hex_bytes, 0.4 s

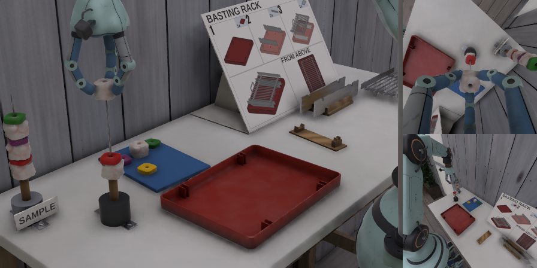R -164 354 983, 0 100 -1, -80 1 60, 34, tips 0 -25 146, 22 12 146, -22 12 146. Base. Camera 618, -1 41 91, 100 1 0

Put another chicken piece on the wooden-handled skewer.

800808AF0800800800DC4800800800800800800800800800800800800
